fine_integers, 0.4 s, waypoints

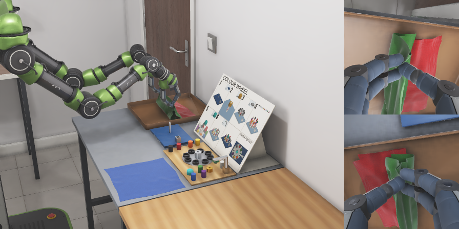R 765 -104 95, 15 1 -99, -99 5 -15, 0, tips 0 -4 142, 12 6 145, -12 5 145. L 772 91 94, 15 0 -99, 99 4 15, 0, tips 0 5 142, 12 -6 145, -12 -6 145. Base. Camera 3 -2091 972, 33 85 -40, 93 -37 -2
76477,-10354,9461,-20793,21931,-1501,0,0,-436,14201,1151,628,14500,-1152,530,14478,77154,9071,9437,20941,21839,1589,0,0,481,14187,1151,-596,14477,-1151,-628,14472,0,0,0

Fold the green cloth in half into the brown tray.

74575,-10354,7648,-20248,21362,-2525,0,0,713,13612,1151,-472,13986,-1151,-399,14033,75281,9174,7636,20413,21276,2589,0,0,-500,13640,1152,375,14047,-1151,345,14039,-2,-1,2
